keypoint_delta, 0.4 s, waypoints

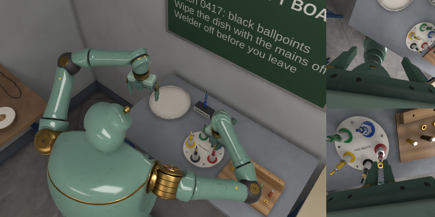R 209 1179 683, 0 100 0, 75 0 -66, 13. L -111 965 824, 0 100 0, 93 0 -36, 110. Base. Camera 2166, -2 79 61, 100 3 0

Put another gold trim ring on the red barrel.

R500516500510499492490499510 L500500500 B500500500
